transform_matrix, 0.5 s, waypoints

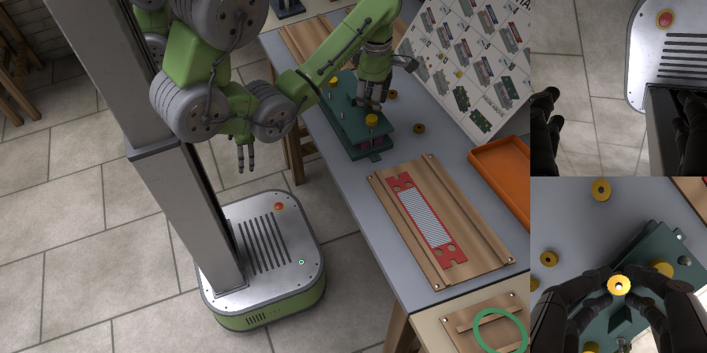R 396 -96 889, 0 0 -100, -72 -70 0, 13, tips 18 -15 147, 18 14 147, -18 15 147, -18 -15 146. L 66 215 525, -24 12 -96, -2 -99 -12, 126, tips 18 74 147, 18 -74 147, -18 -74 147, -18 74 147. Base. Camera 21 -769 1601, 7 62 -78, 94 -30 -15
right matrix: 0.698 -0.716 0.001 0.396 -0.716 -0.698 0.000 -0.096 0.001 -0.001 -1.000 0.889; gripper: 0.013; thumb: 0.018 -0.015 0.147; index: 0.018 0.014 0.147; middle: -0.018 0.015 0.147; ring: -0.018 -0.015 0.146
left matrix: 0.970 -0.016 -0.244 0.066 0.015 -0.992 0.124 0.215 -0.244 -0.124 -0.962 0.525; gripper: 0.126; thumb: 0.018 0.074 0.147; index: 0.018 -0.074 0.147; middle: -0.018 -0.074 0.147; ring: -0.018 0.074 0.147
base: 0.000 0.000 0.000

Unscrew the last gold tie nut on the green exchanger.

right matrix: -0.393 -0.919 0.002 0.396 -0.919 0.393 -0.003 -0.096 0.002 -0.003 -1.000 0.889; index: 0.018 0.014 0.146; middle: -0.018 0.014 0.146; ring: -0.018 -0.015 0.147
left matrix: 0.970 -0.015 -0.243 0.066 0.015 -0.992 0.124 0.215 -0.243 -0.124 -0.962 0.525
